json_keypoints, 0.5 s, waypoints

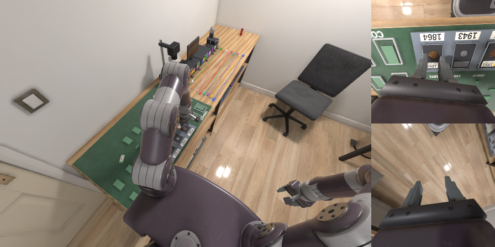R 336 -327 880, 0 0 -100, 46 89 0, 57. L 436 309 868, 0 0 -100, -98 21 0, 29. Base. Head 31 56. Camera 4 37 1653, 47 29 -83, 52 -85 0
{"right": {"points": [335.4, -326.9, 1000.2, 318.2, -360.8, 880.1, 353.6, -292.5, 880.3]}, "left": {"points": [436.0, 309.4, 988.3, 412.0, 314.5, 868.3, 459.9, 304.2, 868.3]}, "base": [0.0, 0.0, 0.000], "head": [0.550, 0.979]}

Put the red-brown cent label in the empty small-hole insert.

{"right": {"points": [334.0, -326.8, 1000.7, 316.8, -360.9, 880.6, 352.2, -292.5, 880.8]}, "left": {"points": [434.3, 308.5, 988.9, 410.8, 313.7, 868.8, 458.8, 303.4, 869.0]}, "base": [50.0, 0.0, 0.004]}
